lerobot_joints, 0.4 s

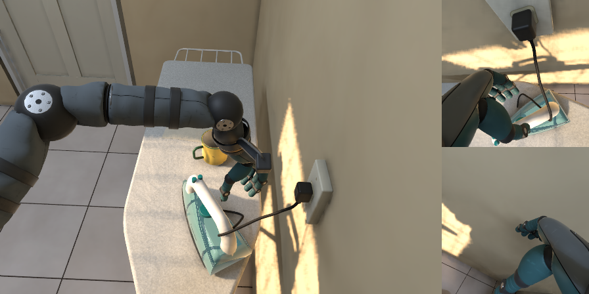R joints 154 6 -96 62 -65 100 -124, 383 21 1421, 0 0 -100, 100 0 0, 96, tips 15 -12 123, 21 106 124, 4 106 125, -13 107 122, -28 104 102. L joints -37 118 24 71 109 -67 28, 448 471 1095, -26 -21 -94, -80 -50 33, 55, tips 15 -12 124, 21 -81 126, 4 -82 125, -12 -82 122, -27 -85 109. Torso joints 802. Camera 404 78 1653, 0 68 -73, 100 3 4
{"right_j1.pos": 153.8, "right_j2.pos": 6.4, "right_j3.pos": -96.3, "right_j4.pos": 61.9, "right_j5.pos": -64.9, "right_j6.pos": 99.6, "right_j7.pos": -123.7, "right_grip.pos": 100, "right_thumb_x.pos": 14.9, "right_thumb_y.pos": -12.0, "right_thumb_z.pos": 123.1, "right_index_x.pos": 21.1, "right_index_y.pos": 105.6, "right_index_z.pos": 124.2, "right_middle_x.pos": 3.9, "right_middle_y.pos": 106.3, "right_middle_z.pos": 125.3, "right_ring_x.pos": -12.6, "right_ring_y.pos": 106.7, "right_ring_z.pos": 121.6, "right_little_x.pos": -28.2, "right_little_y.pos": 104.3, "right_little_z.pos": 102.2, "left_j1.pos": -36.6, "left_j2.pos": 117.6, "left_j3.pos": 23.9, "left_j4.pos": 70.6, "left_j5.pos": 109.5, "left_j6.pos": -66.5, "left_j7.pos": 27.8, "left_grip.pos": 57, "left_thumb_x.pos": 15.0, "left_thumb_y.pos": -11.9, "left_thumb_z.pos": 124.3, "left_index_x.pos": 21.2, "left_index_y.pos": -81.3, "left_index_z.pos": 125.5, "left_middle_x.pos": 4.1, "left_middle_y.pos": -81.8, "left_middle_z.pos": 125.1, "left_ring_x.pos": -12.3, "left_ring_y.pos": -81.9, "left_ring_z.pos": 122.0, "left_little_x.pos": -27.1, "left_little_y.pos": -84.6, "left_little_z.pos": 109.4, "t1.pos": 801.6}

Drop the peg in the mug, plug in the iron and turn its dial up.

{"right_j1.pos": 153.8, "right_j2.pos": 6.3, "right_j3.pos": -96.3, "right_j4.pos": 61.9, "right_j5.pos": -64.9, "right_j6.pos": 99.6, "right_j7.pos": -123.7, "right_grip.pos": 100, "right_thumb_x.pos": 14.9, "right_thumb_y.pos": -12.0, "right_thumb_z.pos": 123.1, "right_index_x.pos": 21.1, "right_index_y.pos": 105.6, "right_index_z.pos": 124.3, "right_middle_x.pos": 3.9, "right_middle_y.pos": 106.3, "right_middle_z.pos": 125.3, "right_ring_x.pos": -12.6, "right_ring_y.pos": 106.7, "right_ring_z.pos": 121.6, "right_little_x.pos": -28.2, "right_little_y.pos": 104.3, "right_little_z.pos": 102.2, "left_j1.pos": -45.2, "left_j2.pos": 123.6, "left_j3.pos": 25.0, "left_j4.pos": 65.4, "left_j5.pos": 112.5, "left_j6.pos": -73.1, "left_j7.pos": 15.5, "left_grip.pos": 57, "left_thumb_x.pos": 15.2, "left_thumb_y.pos": -11.3, "left_thumb_z.pos": 125.0, "left_index_x.pos": 21.1, "left_index_y.pos": -82.2, "left_index_z.pos": 125.5, "left_middle_x.pos": 4.1, "left_middle_y.pos": -81.5, "left_middle_z.pos": 125.8, "left_ring_x.pos": -12.3, "left_ring_y.pos": -82.1, "left_ring_z.pos": 122.0, "left_little_x.pos": -27.0, "left_little_y.pos": -84.6, "left_little_z.pos": 109.5, "t1.pos": 801.6}
